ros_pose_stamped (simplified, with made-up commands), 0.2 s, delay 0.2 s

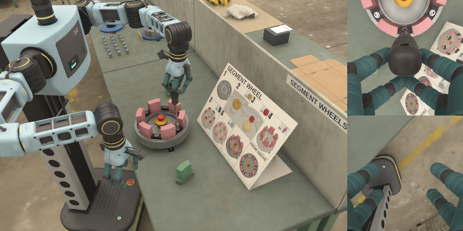R 388 -395 204, 1 0 -100, -25 -97 0, 58, tips 19 -37 131, 19 37 131, -19 36 131, -19 -36 131. L 513 -65 288, -7 5 -100, 56 83 0, 25, tips 18 20 131, 19 -21 131, -19 -5 126, -19 5 126. Base. Camera 673 -928 919, -16 74 -65, 99 15 -7
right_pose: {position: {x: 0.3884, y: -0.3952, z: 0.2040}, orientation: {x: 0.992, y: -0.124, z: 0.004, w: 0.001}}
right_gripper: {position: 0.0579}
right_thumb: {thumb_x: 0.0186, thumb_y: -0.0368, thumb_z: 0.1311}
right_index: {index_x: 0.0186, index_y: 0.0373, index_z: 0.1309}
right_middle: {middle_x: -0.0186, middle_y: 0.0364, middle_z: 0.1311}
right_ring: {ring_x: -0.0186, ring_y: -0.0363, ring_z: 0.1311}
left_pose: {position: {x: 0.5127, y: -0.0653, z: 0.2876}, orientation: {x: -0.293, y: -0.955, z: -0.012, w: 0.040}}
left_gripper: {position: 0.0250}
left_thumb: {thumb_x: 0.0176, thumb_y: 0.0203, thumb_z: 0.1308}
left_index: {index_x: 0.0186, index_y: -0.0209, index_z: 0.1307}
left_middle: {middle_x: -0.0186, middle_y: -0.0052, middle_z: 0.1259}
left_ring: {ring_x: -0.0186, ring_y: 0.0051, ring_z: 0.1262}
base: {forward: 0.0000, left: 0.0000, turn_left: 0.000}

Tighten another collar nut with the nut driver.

right_pose: {position: {x: 0.3880, y: -0.3949, z: 0.2043}, orientation: {x: 0.992, y: -0.124, z: 0.004, w: 0.001}}
right_gripper: {position: 0.0575}
right_thumb: {thumb_x: 0.0186, thumb_y: -0.0366, thumb_z: 0.1311}
right_index: {index_x: 0.0186, index_y: 0.0369, index_z: 0.1308}
right_middle: {middle_x: -0.0186, middle_y: 0.0363, middle_z: 0.1312}
right_ring: {ring_x: -0.0186, ring_y: -0.0375, ring_z: 0.1307}
left_pose: {position: {x: 0.5031, y: -0.0721, z: 0.2871}, orientation: {x: -0.576, y: -0.816, z: -0.021, w: 0.032}}
left_gripper: {position: 0.0106}
left_thumb: {thumb_x: 0.0177, thumb_y: -0.0037, thumb_z: 0.1208}
left_index: {index_x: 0.0216, index_y: 0.0181, index_z: 0.1077}
left_middle: {middle_x: -0.0186, middle_y: 0.0138, middle_z: 0.1140}
left_ring: {ring_x: -0.0186, ring_y: -0.0139, ring_z: 0.1142}
base: {forward: 0.0000, left: -0.0002, turn_left: 0.000}
